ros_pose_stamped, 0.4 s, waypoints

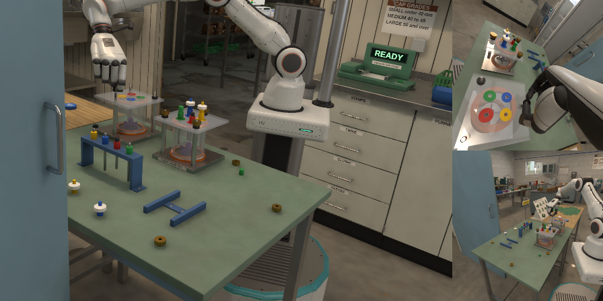R 317 -560 176, -3 2 -100, 77 64 -1, 5, tips 24 46 155, 26 82 157, 9 64 89, -14 61 79, -31 60 72. Base. Camera 1745 91 611, -92 -16 -37, -21 97 11
pose: {position: {x: 0.3173, y: -0.5599, z: 0.1765}, orientation: {x: -0.422, y: -0.906, z: -0.002, w: 0.019}}
gripper: {position: 0.0052}
thumb: {thumb_x: 0.0243, thumb_y: 0.0463, thumb_z: 0.1546}
index: {index_x: 0.0257, index_y: 0.0819, index_z: 0.1569}
middle: {middle_x: 0.0088, middle_y: 0.0638, middle_z: 0.0895}
ring: {ring_x: -0.0140, ring_y: 0.0613, ring_z: 0.0795}
little: {little_x: -0.0313, little_y: 0.0598, little_z: 0.0722}
base: {forward: 0.0000, left: 0.0000, turn_left: 0.000}

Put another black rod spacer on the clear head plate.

pose: {position: {x: 0.3180, y: -0.5600, z: 0.1719}, orientation: {x: -0.422, y: -0.906, z: -0.002, w: 0.019}}
gripper: {position: 0.0000}
thumb: {thumb_x: 0.0247, thumb_y: 0.0509, thumb_z: 0.1530}
index: {index_x: 0.0262, index_y: 0.0779, index_z: 0.1546}
middle: {middle_x: 0.0088, middle_y: 0.0632, middle_z: 0.0898}
ring: {ring_x: -0.0142, ring_y: 0.0616, ring_z: 0.0791}
little: {little_x: -0.0308, little_y: 0.0598, little_z: 0.0724}
base: {forward: -0.0002, left: 0.0000, turn_left: 0.000}
